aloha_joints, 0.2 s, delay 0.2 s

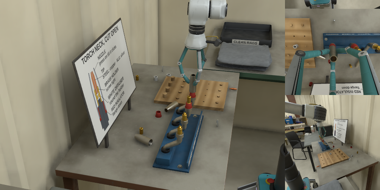R joints 73 14 -89 107 72 -91 37, 478 98 193, 2 1 -100, 57 82 2, 20, tips 0 -15 198, 15 9 199, -14 9 199. Torso joints 502. Base. Camera 394 1449 869, 18 -86 -48, -98 -20 -2
[1.281, 0.245, -1.556, 1.865, 1.258, -1.587, 0.647, 0.12, 0.000, -0.015, 0.198, 0.015, 0.009, 0.199, -0.014, 0.009, 0.199, 0.502, 0.000, 0.000, 0.000]

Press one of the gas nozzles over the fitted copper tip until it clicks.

[1.277, 0.243, -1.580, 1.850, 1.247, -1.561, 0.642, 0.29, 0.000, 0.020, 0.183, -0.032, -0.018, 0.171, 0.034, -0.018, 0.170, 0.502, 0.000, 0.000, 0.000]
